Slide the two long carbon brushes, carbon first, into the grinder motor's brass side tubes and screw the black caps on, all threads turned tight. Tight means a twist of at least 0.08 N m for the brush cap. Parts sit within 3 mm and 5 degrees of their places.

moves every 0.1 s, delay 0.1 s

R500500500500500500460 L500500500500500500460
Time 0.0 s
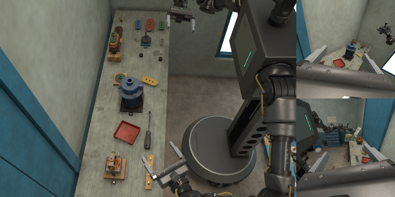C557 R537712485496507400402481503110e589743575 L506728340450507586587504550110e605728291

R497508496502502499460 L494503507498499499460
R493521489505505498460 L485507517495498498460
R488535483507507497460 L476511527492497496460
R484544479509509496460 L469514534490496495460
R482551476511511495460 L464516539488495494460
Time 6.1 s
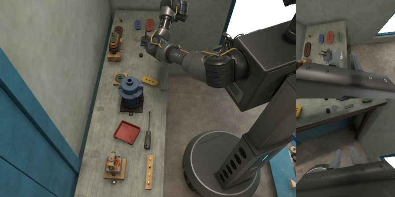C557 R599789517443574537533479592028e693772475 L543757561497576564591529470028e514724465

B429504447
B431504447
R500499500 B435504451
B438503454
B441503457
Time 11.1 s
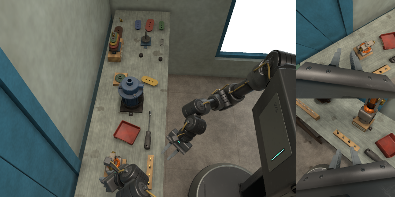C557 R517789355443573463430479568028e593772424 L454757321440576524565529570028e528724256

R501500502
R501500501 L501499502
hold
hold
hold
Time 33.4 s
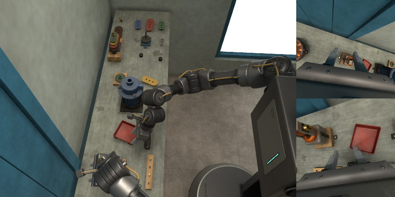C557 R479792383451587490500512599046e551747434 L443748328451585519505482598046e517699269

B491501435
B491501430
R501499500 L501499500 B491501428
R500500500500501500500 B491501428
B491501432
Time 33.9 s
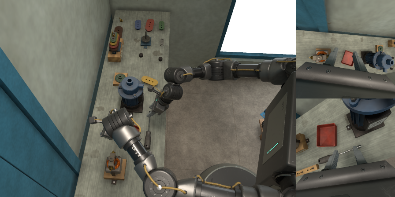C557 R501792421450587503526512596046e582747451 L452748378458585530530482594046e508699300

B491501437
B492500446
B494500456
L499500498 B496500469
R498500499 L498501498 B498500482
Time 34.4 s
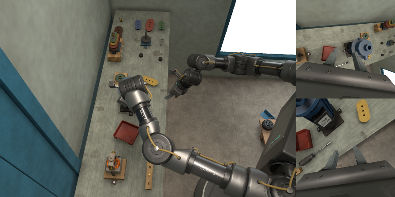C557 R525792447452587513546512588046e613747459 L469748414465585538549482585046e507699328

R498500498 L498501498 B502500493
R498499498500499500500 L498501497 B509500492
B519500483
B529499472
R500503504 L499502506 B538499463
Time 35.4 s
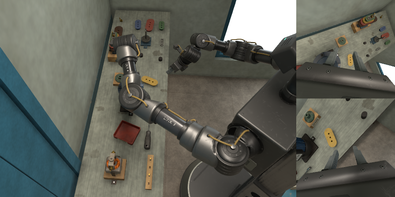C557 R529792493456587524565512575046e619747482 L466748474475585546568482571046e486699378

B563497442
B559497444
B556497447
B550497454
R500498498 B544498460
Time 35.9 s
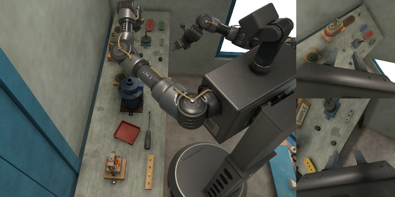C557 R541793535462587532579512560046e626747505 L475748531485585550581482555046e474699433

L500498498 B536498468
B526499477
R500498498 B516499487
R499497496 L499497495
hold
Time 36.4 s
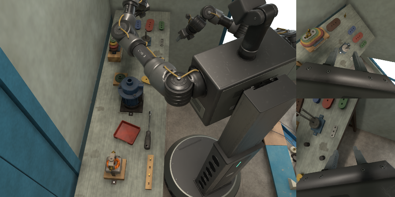C557 R548793554465587536584512552046e631747517 L483748556490586551586482547046e473699462

hold
hold
hold
hold
hold
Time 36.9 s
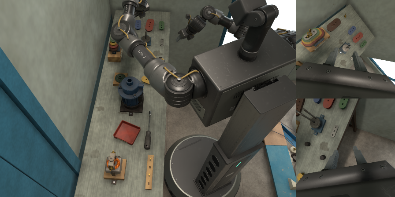C557 R548792553465587536584512552046e631747517 L482748555490585551586482548046e472699462

hold
R500499498501497499500 L501513496499502501500
R499500498501494499500e503493505 L501529495498504502500
R499500497501492498500 L501544492497505503500
R499499496501491498500e504490507 L502550490496506504500
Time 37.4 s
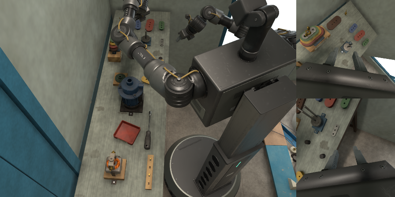C557 R548792552464587535582511557046e632746518 L483755553490586550588484545046e472702462

R499498493502489497500e504488508 L503556486496507504500
R499497493502488497500e504485509 L504559484496508504500
R500498493502488497500e503488507 L503559483496507505500
R500498494501489497500e502488507 L503555484496507505500
R500498494501490497500e501488507 L504550485497506504500
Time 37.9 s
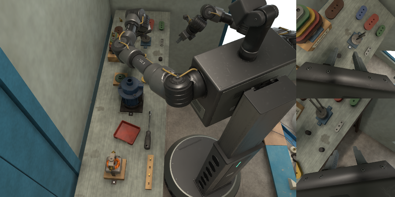C557 R547791549462587531570505572046e634740522 L484784546489589545594494535046e471717458

R500498495501491497500e500488506 L503542486497506503500
R500498496501493498500e501490505 L503532488498504502500
R500498497500495499500e501491504 L502522492499503502500
L501512495
hold
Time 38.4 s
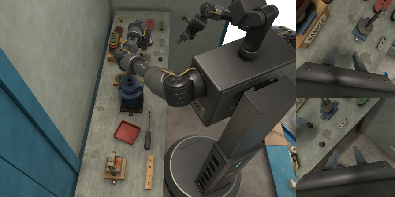C557 R547790547462588527560501580046e634735525 L485801540488590542596500527046e471727455

L500500500
R500500499
hold
hold
R500500500
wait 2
L499508499
L498516498
L498523498
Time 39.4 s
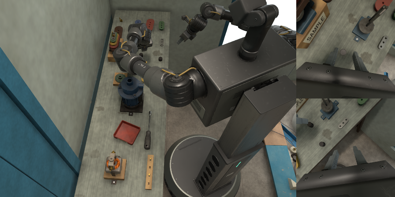C557 R547791547462588527560502580046e634735525 L485802540488590542596500527046e471728454

L499524498
L500521499
L500516499500500500500
L500511499
L500507499
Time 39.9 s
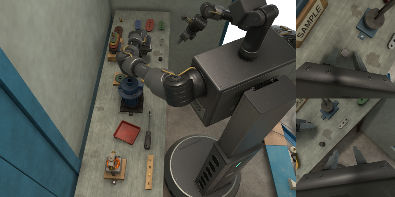C557 R547791547462588527560502580046e634735525 L485813540488590542596500527046e474733453

L500503500
hold
hold
L500500500500500500460
L500500500500500500460
L500500500500500500460
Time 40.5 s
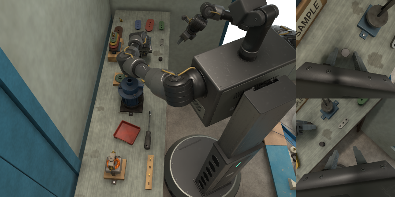C557 R547791547462588527560502580046e634735525 L485815539488590542596500527046e474734453

L500499500500500500468
hold
hold
L500500500
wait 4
L500491500
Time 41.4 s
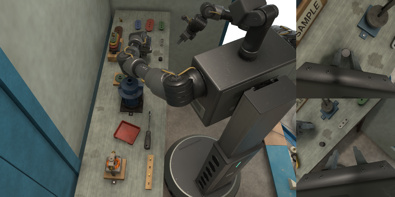C557 R547791547462588527560502580046e634735525 L485815540488590542596500527025e474734453

R499500499 L500482500
R495501498 L497472501
R489502495500500499500 L494468501
R477504490500499499500 L489465503501500501500
R465507485 L484466504503500501500
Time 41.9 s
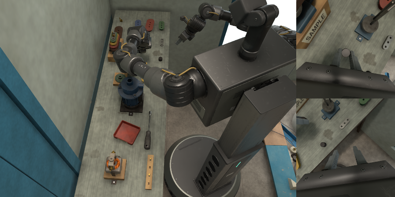C557 R544791546462589527560501580046e632735525 L483803540488590542596500527025e471729453

R456510480500499499500 L480473502503500502500
R452513476500499498500 L478480501503500502500
R454516475500499498500 L479487499502500502500
R460517476 L483493498
R472516481500499499500 L488497498501499501500
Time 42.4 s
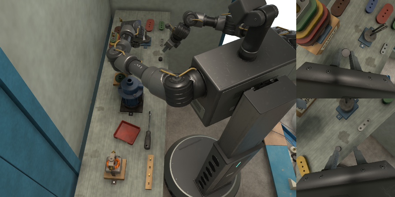C557 R523798535464590526559500581046e612736519 L473793541485587546596502527025e464723451

R482513486500500499500 L492498499
R491507493 L496499499
R497502497 L499500500500500501500
L500500500
hold
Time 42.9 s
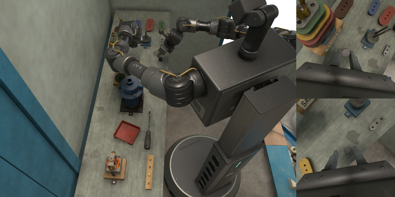C557 R516802530465590526559499581046e602737514 L470792540484587547596503528025e463722449

hold
hold
hold
R500508501
R499516501
R499522501
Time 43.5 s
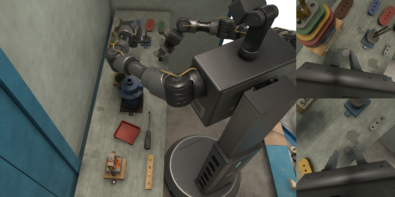C557 R516804531465590526559500581046e603737513 L470792540483587547596503528025e463722449

R499522501
R500520500
R500516500500499501500
R500511499
R501507500
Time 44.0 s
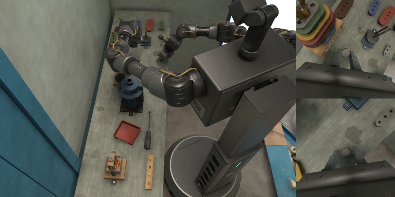C557 R515814531465590525558500582046e602741511 L470792540483587547596503528025e463722449

hold
hold
hold
R500500500500500500460
R500500500500500500460
R500499500500500500460
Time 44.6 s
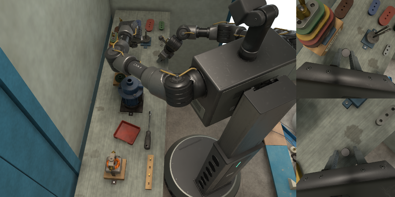C557 R516815531464590525558500582045e603742511 L470792540483587547596503528025e463722449

R500499500500500500462
hold
R500500500
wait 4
R500491500
R500482500
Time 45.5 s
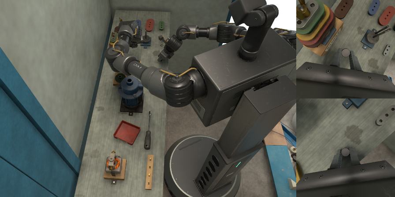C557 R516815531465590525558500582024e603742511 L470792540483587547596503528025e463722449

R499472499501500501500 L503497500501498498500
R498466498501500503500 L508493500501496497500
R496459496502500506500 L515488500502493494500
R495454495503500508500e511494509 L522483501502489492500
R496449492504500510500e513496509 L529477501503485489500
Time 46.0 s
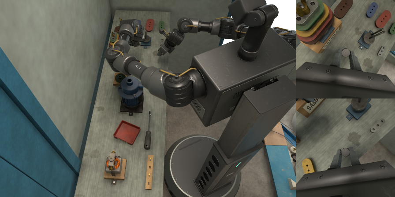C557 R514798530459587527558502582024e605738514 L474789540485587548594497535025e463722449

R498446490504500512500 L535473502504483486500
R503447489504500512500 L540470503504480485500
R509452490504501510500 L542470503504479484500
R517459494502501507500e514481514 L542470503504478484500e513488515
R524466497501502504500e516469520 L540472502504478484500e510478515
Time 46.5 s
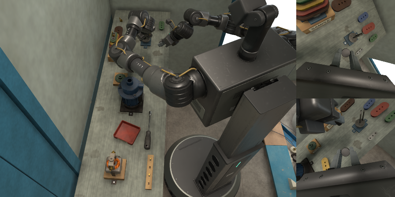C557 R516773525444576533558507581024e612735519 L493775541491586550574473561025e468721454

R530474501498503500500e519461522 L537474501503480484500e508473516
R534481503496503498500e521458521 L533478499501481484500e508475513
R535486506494503497500e523458519 L527482498500483485500e507478509
R534489508493504496500e525459516 L522486497499486487500e505482508
R528492507493504496500e521465511 L517490497499490489500e502487505
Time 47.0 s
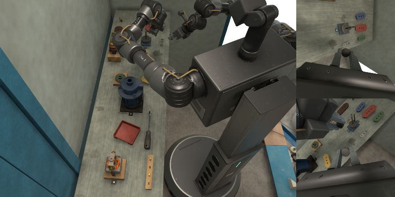C557 R531762526445577532561511578024e622717529 L509764542497586551541455579025e472710461

R521495505494503497500e516472508 L512493497499492492500e502492502
R511498502e510484504 L506496498e501494502
R504499501 Le501498501
L500499500500500499500
hold
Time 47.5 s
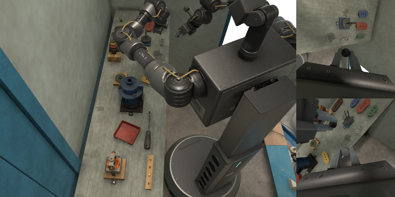C557 R539760528449581529565514575024e629706533 L514761541500587550529452583025e473706462

L499500500
B498500501
B491500502
B481500504
B471500503
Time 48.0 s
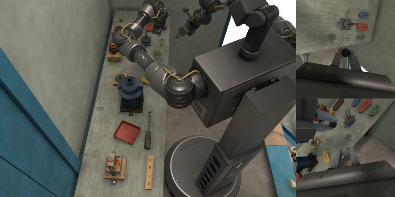C557 R537760526449581528563514576024e628706532 L512762538500587549527453584025e473706459

B463500500
B455501502
R502499499500500500500 B448501505
B442501509
B439501512
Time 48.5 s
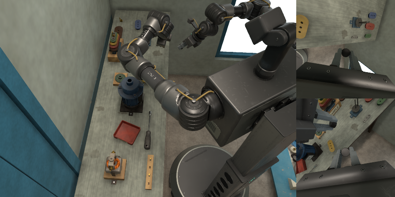C557 R543760502448581526560514579024e632706514 L517762513498587549524452585025e480706435

B436501514
B433501517
B432501518
B433500519
B436500520
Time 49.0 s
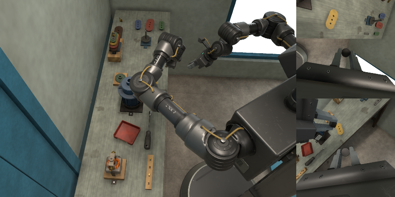C557 R554760466446581523555513582024e642706484 L527761476495587550519452586025e494706397

B440500518
B445501516
R500501502 B451501515
B459500515
B468500513
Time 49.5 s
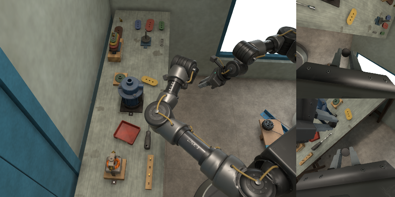C557 R564760436445581520550513585024e651706459 L537761444492587549514452587025e509706363

B477501508
B486501504
B496501504
B504501508
B510501516
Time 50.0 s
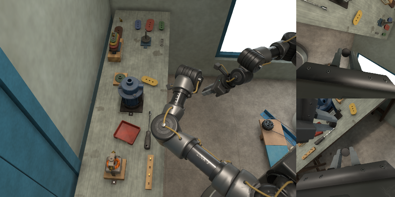C557 R566760427444581518548513587024e653706450 L538761434491587549511452587025e514706349

B515501526
R497500499 L497501499 B520501536
B525502545
R498500499 B529502553
B533502558
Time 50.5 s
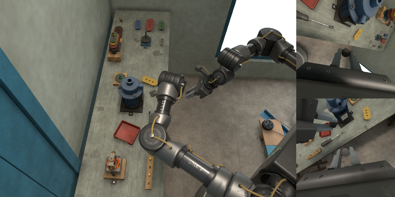C557 R542760423442581510535514593024e629706457 L514761426484587547499452588025e504706340

L499500499 B536503564
B539503572
L498500498 B540503575
R499500498 B540503577
L499500499500499500500 B540504577
